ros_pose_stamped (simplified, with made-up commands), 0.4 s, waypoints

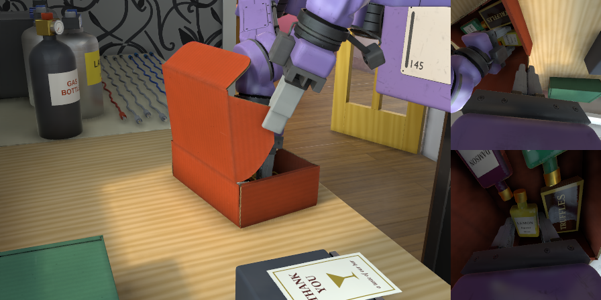R 605 -12 759, 21 12 -97, -95 27 -18, 50. L 620 78 903, 26 -31 -92, 56 82 -12, 6. Base. Camera 1050 607 1119, -51 -78 -36, -84 55 0
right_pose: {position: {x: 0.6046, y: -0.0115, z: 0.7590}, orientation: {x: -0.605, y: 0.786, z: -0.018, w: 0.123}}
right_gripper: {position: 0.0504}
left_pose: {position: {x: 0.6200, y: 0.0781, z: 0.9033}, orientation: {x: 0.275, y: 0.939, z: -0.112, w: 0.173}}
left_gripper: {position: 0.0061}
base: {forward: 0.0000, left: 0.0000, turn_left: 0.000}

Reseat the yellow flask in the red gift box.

right_pose: {position: {x: 0.6046, y: -0.0115, z: 0.7570}, orientation: {x: -0.605, y: 0.786, z: -0.018, w: 0.123}}
right_gripper: {position: 0.0654}
left_pose: {position: {x: 0.6201, y: 0.0789, z: 0.9032}, orientation: {x: 0.275, y: 0.939, z: -0.114, w: 0.174}}
left_gripper: {position: 0.0000}
